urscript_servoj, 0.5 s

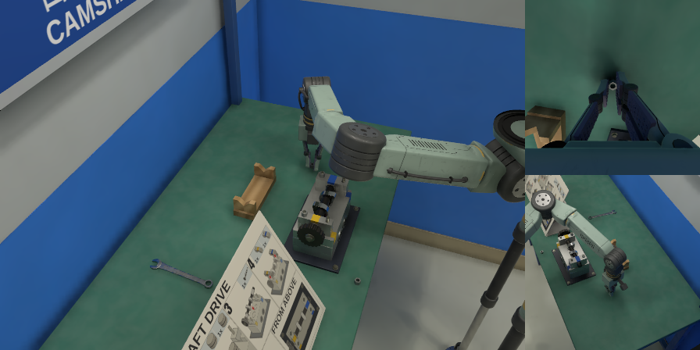R joints -35 106 100 104 77 77 11, 705 -138 26, 0 0 -100, -97 -23 0, 11. Torso joints 619. Base. Camera 418 909 945, 29 -68 -67, -93 -37 -3
servoj([-0.6065, 1.8470, 1.7523, 1.8161, 1.3418, 1.3361, 0.1857])
rq_move(231)
set_torso([0.619])
set_base([0.000, 0.000, 0.0000])

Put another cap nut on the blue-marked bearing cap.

servoj([-0.7398, 1.9052, 1.6250, 1.9145, 1.2695, 1.4159, -0.4743])
rq_move(255)
set_base([0.000, 0.000, 0.0001])
